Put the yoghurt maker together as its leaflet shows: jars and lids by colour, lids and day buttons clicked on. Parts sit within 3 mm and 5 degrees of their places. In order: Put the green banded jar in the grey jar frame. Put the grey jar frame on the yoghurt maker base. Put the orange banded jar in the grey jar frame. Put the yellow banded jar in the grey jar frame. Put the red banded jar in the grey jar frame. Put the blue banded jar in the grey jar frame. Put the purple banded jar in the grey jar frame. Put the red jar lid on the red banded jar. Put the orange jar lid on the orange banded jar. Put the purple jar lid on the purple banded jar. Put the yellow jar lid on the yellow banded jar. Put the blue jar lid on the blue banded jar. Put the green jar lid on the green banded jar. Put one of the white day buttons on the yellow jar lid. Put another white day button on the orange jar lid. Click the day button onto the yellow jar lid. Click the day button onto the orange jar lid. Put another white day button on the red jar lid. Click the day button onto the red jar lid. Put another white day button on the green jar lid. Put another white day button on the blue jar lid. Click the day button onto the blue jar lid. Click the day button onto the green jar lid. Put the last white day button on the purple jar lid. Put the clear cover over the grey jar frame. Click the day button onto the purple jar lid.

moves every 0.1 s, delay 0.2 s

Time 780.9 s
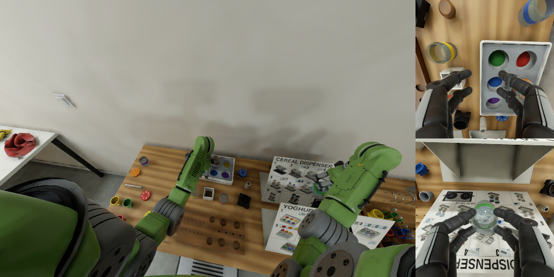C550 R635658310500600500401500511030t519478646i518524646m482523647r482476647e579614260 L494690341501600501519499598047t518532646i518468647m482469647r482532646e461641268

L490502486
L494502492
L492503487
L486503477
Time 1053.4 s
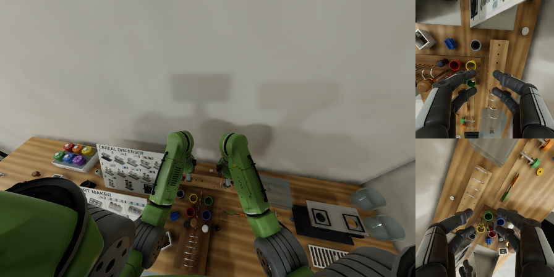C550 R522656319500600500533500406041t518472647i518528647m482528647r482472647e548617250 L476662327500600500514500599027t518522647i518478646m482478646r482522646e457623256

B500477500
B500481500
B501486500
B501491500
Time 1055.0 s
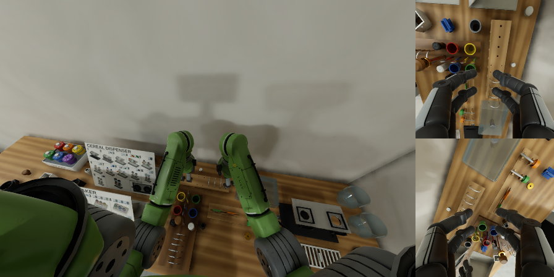C550 R522656319500600500533500406041t518472647i518528647m482528647r482472647e546617250 L477662327500600500514500599027t518522647i518478646m482478646r482522646e456623256

R522519505500507500500e502505499 L507513512500481500500e503502510
R529524506500509500500e503500498 L508517515500476500500e504507513
R536527506500510500500 L509521516500471500500
R540528506501511500500 L509523516501468500500
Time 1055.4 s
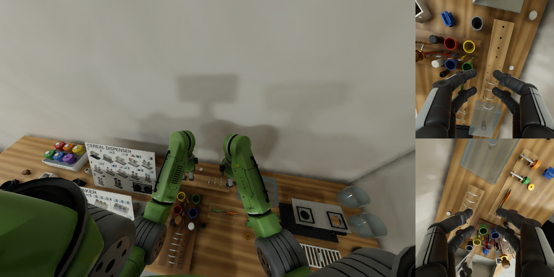C550 R529661321500600500526500404041t518472647i518528647m482528647r482472647e548619249 L479666331500600500494500600027t518522647i518478646m482478646r482522646e457625261

R542527506501512500500 L509524517501467500500
R542527506501512500500 L509525517501467500500
R543526507500512499500 L509525519501467500500
R541525507500511499500 L508524520501467500500
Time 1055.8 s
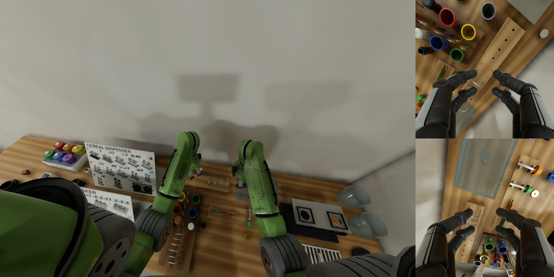C550 R545673324500600500511500401041t518472647i518528647m482528647r482472647e551624248 L482675338500600500451500587027t518522647i518478646m482478646r482522646e460632268

R530519506501509499500 L507522521501466500500
R520513504501506499500 L506521522501466500500
R520511505501506499500 L505521522501467500500
R523513506500506500500 L503522522501467499500
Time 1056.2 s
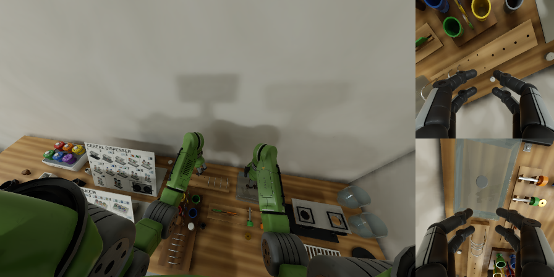C550 R559682327500600500496500400041t518472647i518528647m482528647r482472647e553627250 L485686347499600499416500554027t518522647i518478646m482478646r482522646e462636275

R516509505500504500500 L501523522501466499500
R507503502 L500524522501466500500
L500525520501467500500
L499524518501469500500
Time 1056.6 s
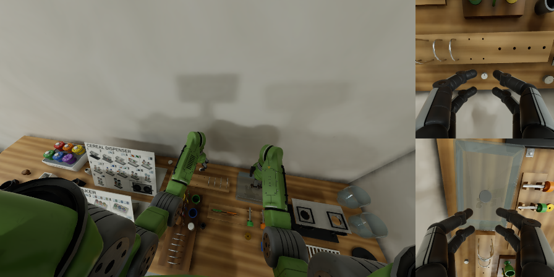C550 R567686329499600499490499401041t518472647i518528647m482528647r482472647e555628253 L487694355500600499401500515027t518522647i518478646m482478646r482522646e464637282

L499515511501479500500
L499506504501490500500
L499504501501494500500
Re500514501 L499507502501492500500
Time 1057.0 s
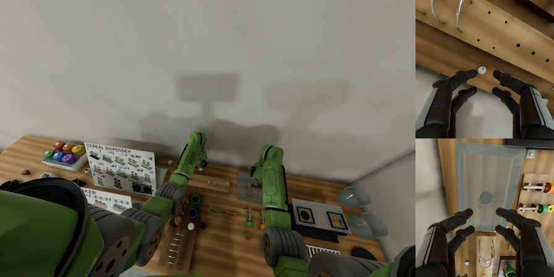C550 R567686329500600500490500401041t518472647i518528647m482528647r482472647e555628253 L487703363499600499404499473027t518522647i518478646m482478646r482522646e465637289

Re500514501 L500513505501486500500
L500517507501482499500
R499500499500501500500 L499513504500487499500
R499500499
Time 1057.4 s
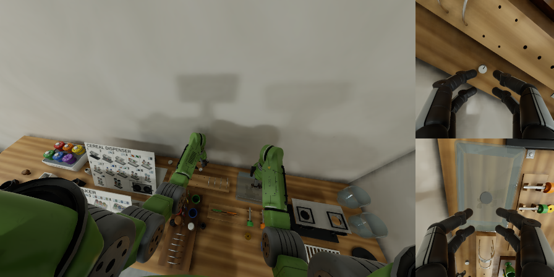C550 R567686329500600500490500401041t518472647i518528647m482528647r482472647e555631253 L487708365499600500409499458027t518522647i518478646m482478646r482522646e466636292

hold
hold
hold
hold
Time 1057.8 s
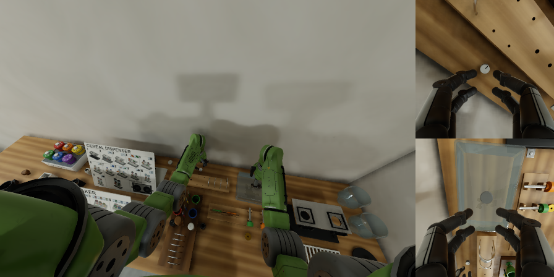C550 R567686329500600500489500401041t518472647i518528647m482528647r482472647e555631253 L487710365500600500413500451027t518522647i518478646m482478646r482522646e466636291

hold
L501505499
L501510498501500501500
L501511497
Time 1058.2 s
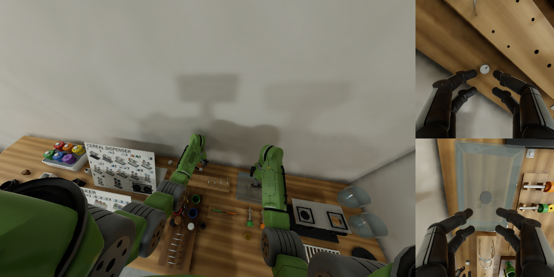C550 R567686329500600500489500401041t518472647i518528647m482528647r482472647e555631253 L487710365500600500413500451027t518522647i518478646m482478646r482522646e466636292

L500509498
L499509499
L499510500
L500509499
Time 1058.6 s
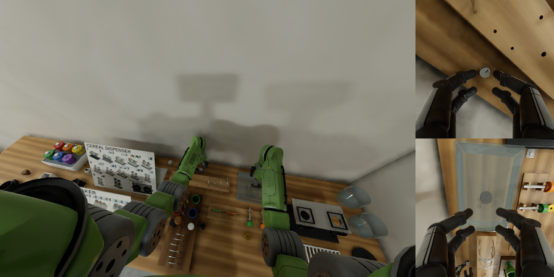C550 R567686329500600500489500401041t518472647i518528647m482528647r482472647e554631253 L487715365499600500413499451027t518522647i518478646m482478646r482522646e466637292

L500506499
L499502500
L498500502
L498499502
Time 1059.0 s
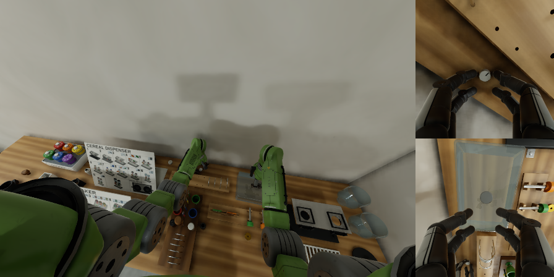C550 R567686329500600500489500401041t518472647i518528647m482528647r482472647e555631253 L487718365499600500413500451027t518522647i518478646m482478646r482522646e466637293

L498500502
L499501501
L499502500
hold
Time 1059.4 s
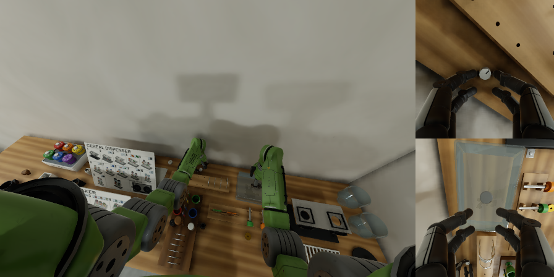C550 R567686329500600500489500401041t518472647i518528647m482528647r482472647e555631253 L486718366499600500413500451027t518522647i518478646m482478646r482522646e466636294

hold
hold
Lt500501500
Li500499500
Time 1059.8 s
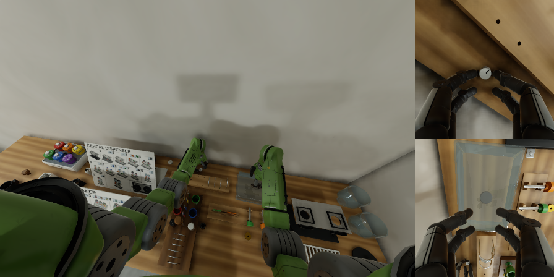C550 R567686329500600500489500401041t518472647i518528647m482528647r482472647e554631253 L486719367500600501413500451028t518522646i518479646m482478647r482522646e466636294

Li500499501
Lm500500501
hold
Li500498501
hold
R500500499 Lt500498500i500502500m500503500r500498500
R502502500500501500500 L499501498t500495500i500505500m500505500r500496500
R505505500500503500500 L499500498
R507510500500506500500 Lt500495500i500505500m500506500r500496500
R508512499500507500500 Lt500496500i500504500r500496500
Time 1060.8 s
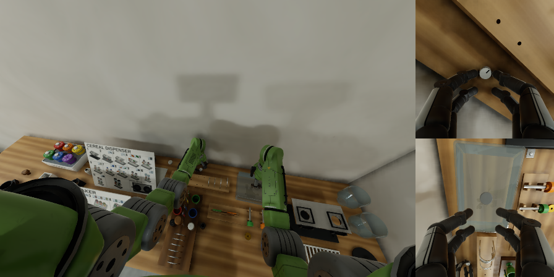C550 R568688329500600500487500401041t518472647i518528647m482528647r482472647e555631254 L486719367500600501413500451021t518518646i518482647m482482647r482520646e466636294

R506509499501505500500 Lt500501500i500500499r500496500
Lt500498499i500504499m500503499r500498499
Lt500494498i500509497m500507497r500494498
L499499499t500492497i500511496m500509496r500493497
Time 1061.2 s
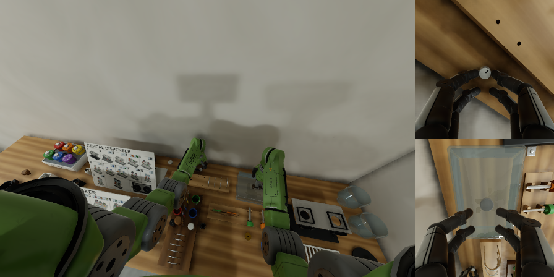C550 R570691329500600500480500402041t518472647i518528647m482528647r482472647e555633253 L486719366499600501413500451020t518518647i518482646m482486647r482516646e466636294

L499495499
L500490499t500493498i500511497r500496499
L500482499t500493498
L500477499500503500500
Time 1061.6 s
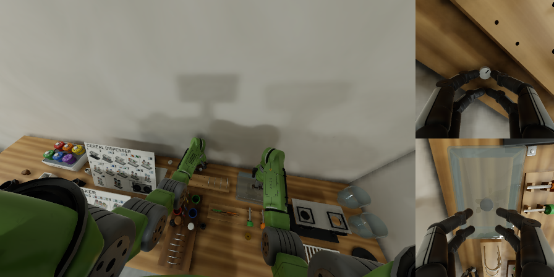C550 R570691329500600500480500402041t518472647i518528647m482528647r482472647e555633253 L486717366499600501413500451017t518516646i518483646m482494643r482509644e466636294

L500477498500512500500
L500481497500522500500
L500483493499529500500
L500482490499532500500
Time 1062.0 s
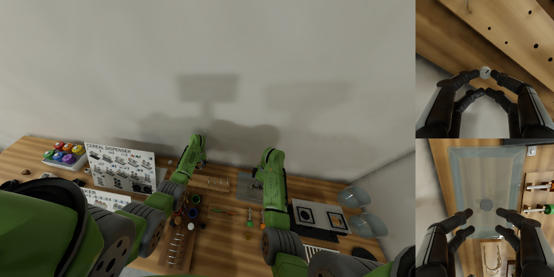C550 R570691329500600500480500402041t518472647i518528647m482528647r482472647e555633253 L486708366500600501406500466017t518517647i518484647m482494643r482509644e466636291

L501482488500533500500
L501482488500534500500
L501482488500534500500
L501482488500534500500
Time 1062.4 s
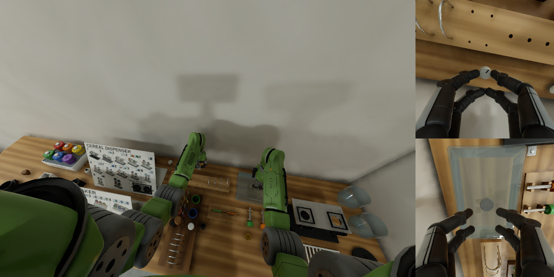C550 R570691329500600500480500402041t518472647i518528647m482528647r482472647e555633253 L487702362500600501400500506017t518517647i518484647m482494643r482509644e465637288

L500483488499534501500
L500483488499534501500
L501483488500534500500
L502484487500533500500
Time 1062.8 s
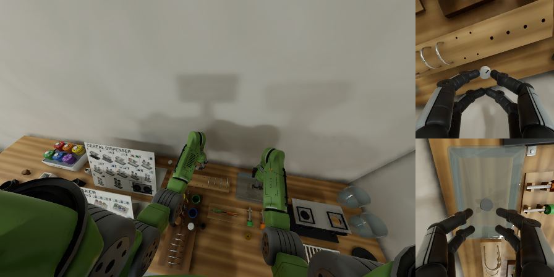C550 R570691329500600500480500402041t518472647i518528647m482528647r482472647e555633253 L487695357500600501415499553017t518517647i518484647m482494643r482509644e464637283

L502487490499525500500
L501491493499516500500
L501492494499516500500
L502491493500519500500
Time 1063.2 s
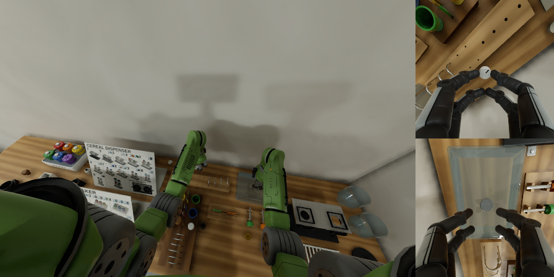C550 R570691330500600500480500402041t518472647i518528647m482528647r482472647e555633254 L488689353501600500444500583017t518517647i518484647m482494643r482509644e464636280

L501493494500514500500
hold
hold
hold
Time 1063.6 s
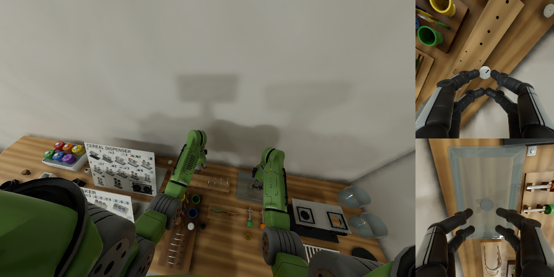C550 R570691329500600500480500402041t518472647i518528647m482528647r482472647e555633253 L488686351501600501461500592017t518517647i518484647m482494643r482509644e463635278

R500505497500501500500
R501511494499502500500
R501513495
R501512497
R500512499
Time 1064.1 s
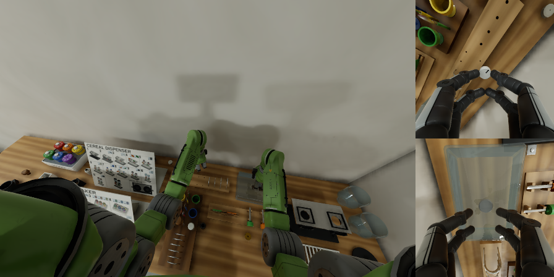C550 R571694328500600499479499402041t518472647i518528647m482528647r482472647e555634253 L488686351501600500461500592017t518517647i518484647m482494643r482509644e464635278

R499514499
R499511500
R500507499
R500503499
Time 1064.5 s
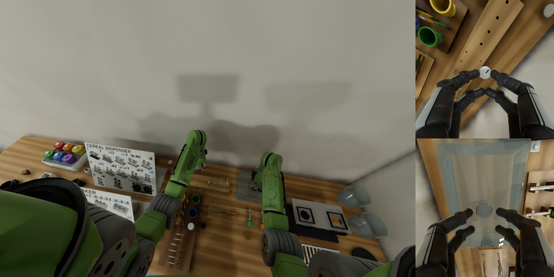C550 R571700328500600499479499402041t518472647i518528647m482528647r482472647e555636253 L488686351501600500461500592017t518517647i518484647m482494643r482509644e464635278

hold
hold
hold
hold
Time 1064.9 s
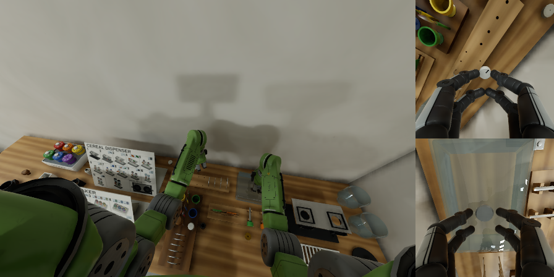C550 R571701328500600499479499402041t518472647i518528647m482528647r482472647e555636253 L488686351501600500461500592017t518517647i518484647m482494643r482509644e464635278

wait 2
Rt500506500i500494500m500495500r500506500 L495493499500503500500
Rt500512500i500489500m500489500r500511500 L489485498500506501500
Rt500512500i500488500m500488500r500512500 L481476498500510501500
Rt500502499i500497499m500497499r500503499 L476470498500513500500
Rt500507497i500489496m500492497r500508497 L470465500500515500500
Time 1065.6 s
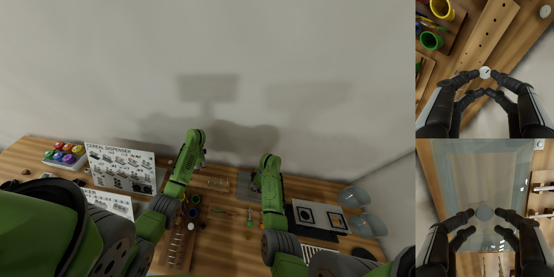C550 R571701328500600499479499402027t518479647i518522647m482522647r482479647e555636253 L485682351500600500466500594017t518517647i518484647m482494643r482509644e462633278

Rt500513494i500480492m500485493r500516493 L467462501499516500500
Rt500518493i500476490m500480491r500520491 L466460503499517500500
R500498499m500485493 L467459504499518501500
R500494499t500519493i500475490m500490496r500510496e500501501 L468458506500518501500e492464507
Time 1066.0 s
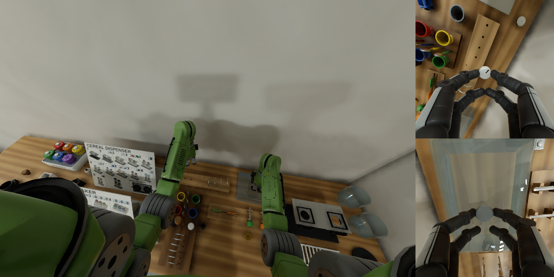C550 R571701328500600499479499402025t518479647i518520646m482513644r482488644e555636253 L475670351500600501484500599017t518517647i518484647m482494643r482509644e460627278

R500488499 L471459506500517501500
R500480500 L478469505500512500500
R499474500i500474489 L485480504500508500500
R496465502 L485480505500508501500
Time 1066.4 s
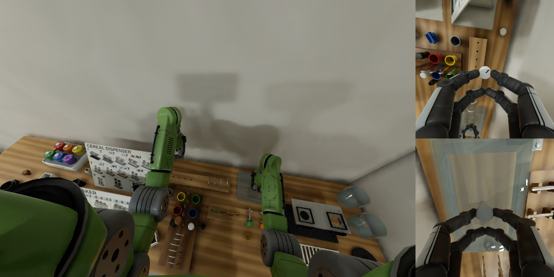C550 R571700328500600499479499402024t518481646i518520646m482506641r482495642e555637252 L461652354500600500512500599017t518517647i518484647m482494643r482509644e456613280

R493459503 L482477506500510501500
R488454505 L487483504500507500500
R482451507
R475452509 L499499499
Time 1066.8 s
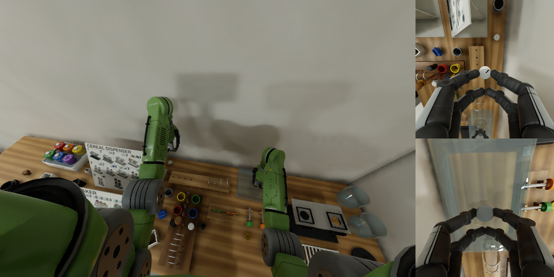C550 R569685329500600500479500402024t518481646i518520646m482506642r482495642e555632254 L454644356500600500524500597017t518517647i518484647m482494643r482509644e454606283

R470455511
R464461512
R460465513 L500499499
R458469513500499500500
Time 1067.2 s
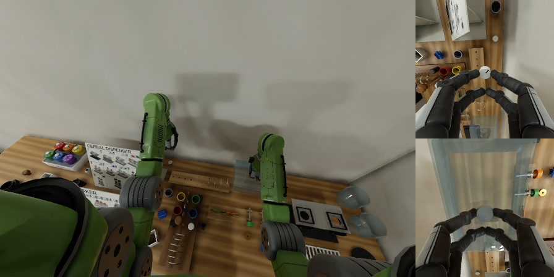C550 R558667333500600500479500402024t518481646i518520646m482506642r482495642e553624260 L454644357500600500524500597017t518517647i518484647m482494643r482509644e454606283

R456470514
R457470515
R459468515
R461466513
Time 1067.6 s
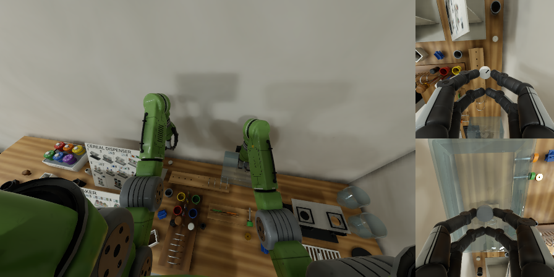C550 R541655339500600500479500402024t518481646i518520646m482506642r482495642e547616267 L454643357500600500524500597017t518517647i518484647m482494643r482509644e454606283

R462463511
R463462509
R464463507
R473473504
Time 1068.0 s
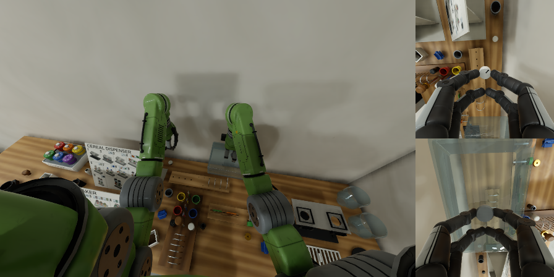C550 R524641345501600500479500402024t518481646i518520646m482506642r482495642e541604275 L454644356500600500524500597017t518517647i518484647m482494643r482509644e454606283

R481481501
R482482501
R479478502
R485484501
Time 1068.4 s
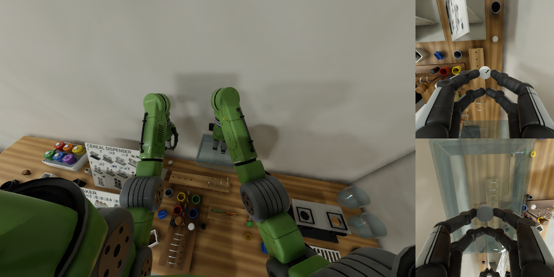C550 R513631347500600500479500402024t518481646i518520646m482506642r482495642e536595279 L454644356500600500524500597017t518517647i518484647m482494643r482509644e454606283

R494493499
hold
hold
hold
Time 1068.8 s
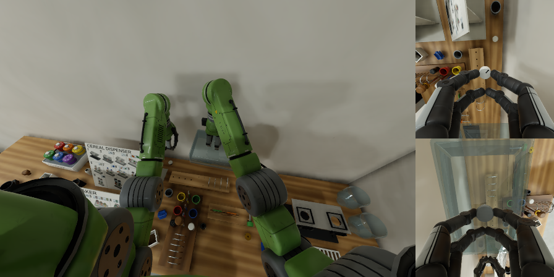C550 R508626348500600500479500402024t518481646i518520646m482506642r482495642e534591280 L454644356500600500524500597017t518517647i518484647m482494643r482509644e454606283

hold
R502498498 L501499498
L502499498
hold
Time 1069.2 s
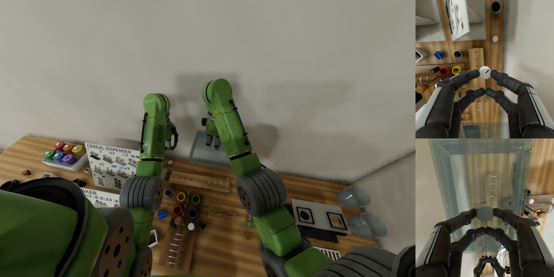C550 R508626348500600500479500402024t518481646i518520646m482506642r482495642e534591280 L454643356500600500524500597017t518517647i518484647m482494643r482509644e454606283

hold
hold
B500501500
B500503500
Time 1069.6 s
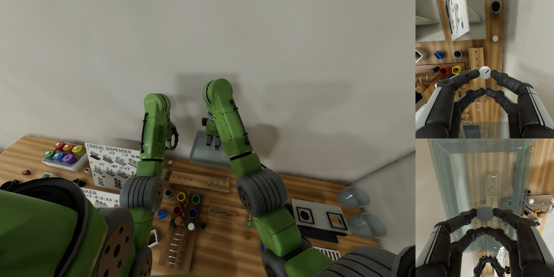C550 R508626347500600500479500402024t518481646i518520646m482506642r482495642e534591280 L454643356500600500524500597017t518517647i518484647m482494643r482509644e454606283

B500507500
B500512500
B499516500
B499520500
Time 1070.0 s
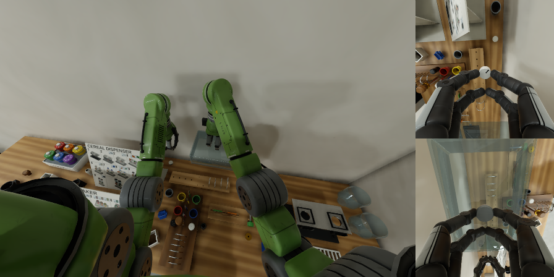C550 R508626348500600500479500402024t518481646i518520646m482506642r482495642e532591280 L454643356500600500524500597017t518517647i518484647m482494643r482509644e452606283

B499524501
B500528501
B499531500
B499534500
